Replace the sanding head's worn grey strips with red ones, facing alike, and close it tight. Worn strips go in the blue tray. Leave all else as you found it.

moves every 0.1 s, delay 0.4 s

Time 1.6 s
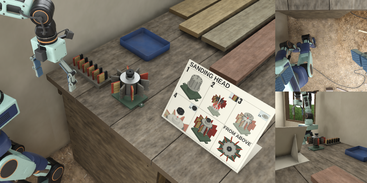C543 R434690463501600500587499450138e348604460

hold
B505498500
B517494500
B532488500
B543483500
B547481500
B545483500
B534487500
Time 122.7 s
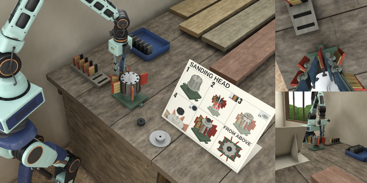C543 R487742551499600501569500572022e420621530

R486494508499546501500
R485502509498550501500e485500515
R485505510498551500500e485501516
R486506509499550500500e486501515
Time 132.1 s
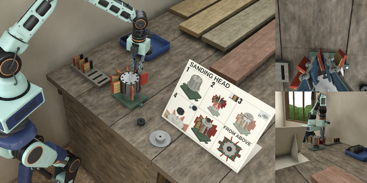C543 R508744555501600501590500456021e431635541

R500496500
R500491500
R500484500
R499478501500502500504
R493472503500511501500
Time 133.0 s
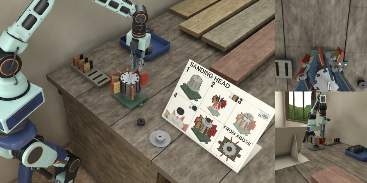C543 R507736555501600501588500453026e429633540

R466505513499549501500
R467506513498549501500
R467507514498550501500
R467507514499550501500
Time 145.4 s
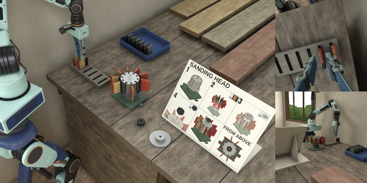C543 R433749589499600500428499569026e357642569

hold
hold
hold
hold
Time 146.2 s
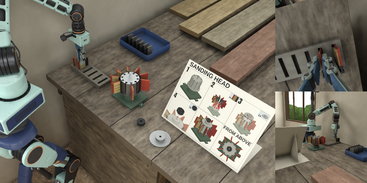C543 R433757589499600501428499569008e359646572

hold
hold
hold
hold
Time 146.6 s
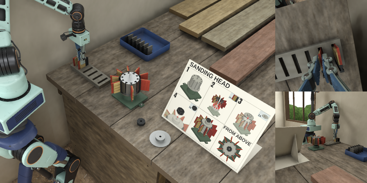C543 R433757589499600501428499569008e359646572

R498502502e506492496
Re515480490
hold
hold
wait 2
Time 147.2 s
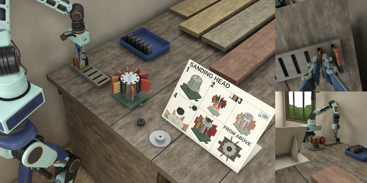C543 R433757589499600500428499569008e360645572

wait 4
R498501501e523472485
Re532463479
Re527473482
R499499501
hold
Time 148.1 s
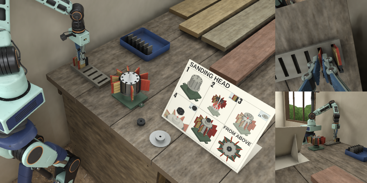C543 R433757589500600500428500569008e360645572

hold
hold
R499494501
R500488501
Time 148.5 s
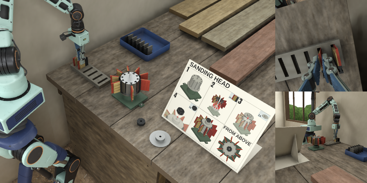C543 R433757589500600500428500569008e369634565

R500477501
R501467500500499501500
R509457493500495501500
R519452486500490500500
R530458478500484500500
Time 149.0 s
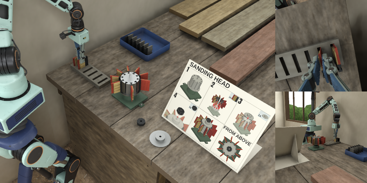C543 R433755590500600500428500569008e369632564

R538466471500479500500
R543476466500477500500
R545481464500475500500
R546486464500474500500
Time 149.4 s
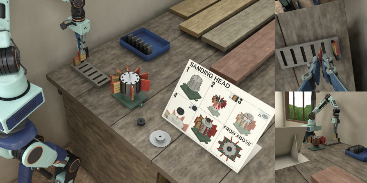C543 R437738587500600501423499563008e369624555

R547487464501474500500
R547487464501474500500
R545487464501474499500
R546487464501474499500
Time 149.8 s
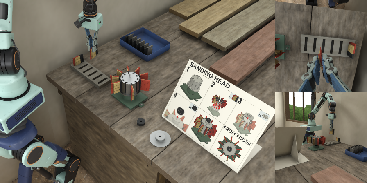C543 R454726573499600500406499534008e381617547

R547487463501474499500
R547489463501474499500
R546490463501474499500
R546494463501474499500
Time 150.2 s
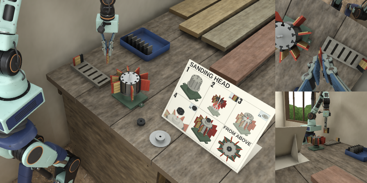C543 R474720557499600501400499496008e396617542

R545500464501475499500
R540512468501478499500
R531522475501482499500
R517524486500489499500
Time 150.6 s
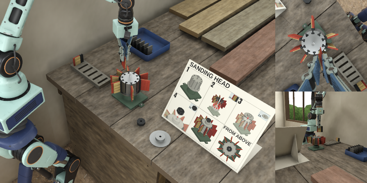C543 R495715541499600501410499457008e413620537

R506519495
R500510501
hold
hold
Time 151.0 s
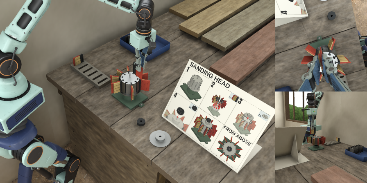C543 R512719527498600501428499431008e429627531

R500500500
hold
hold
hold
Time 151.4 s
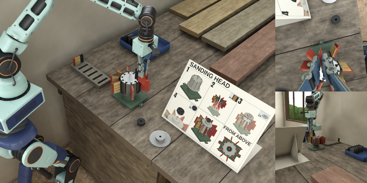C543 R513724526499600500431499428008e431629531

R501500501
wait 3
R498504498499500499500
R497507496498500498500
R497509497
R499508499
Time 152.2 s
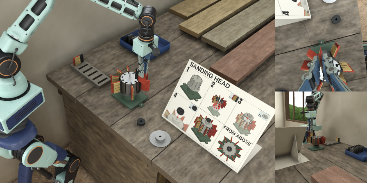C543 R514724526499600500431499428008e431630531

R500508500
R500506500
hold
R500501500
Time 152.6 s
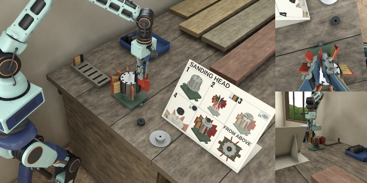C543 R513727525501600499431499428008e430629532

hold
hold
R500507500
R500514500
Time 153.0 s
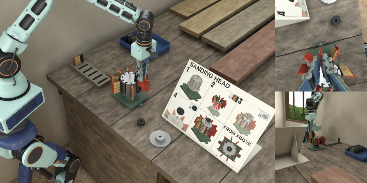C543 R513729525501600499431499428008e431630532

R500521499
R500524499
R499524499
R500520499e505509506
R500514499500500500500
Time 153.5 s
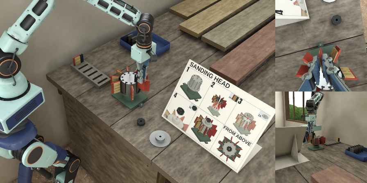C543 R513733525501600499431499428008e432631533

R500510499500500500514
hold
R500502499
hold
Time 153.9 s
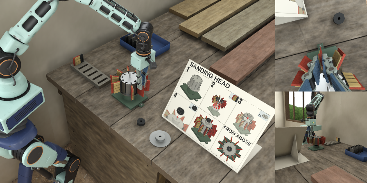C543 R513742525501600499431500428008e434634535

hold
hold
hold
hold
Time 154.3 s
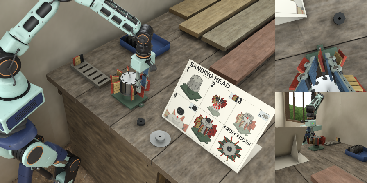C543 R513744525501600499431500428022e435636535

R500496501
R500491501
R500484500
R499476500500498500504
R493468506500489500500
R486464513500477500500
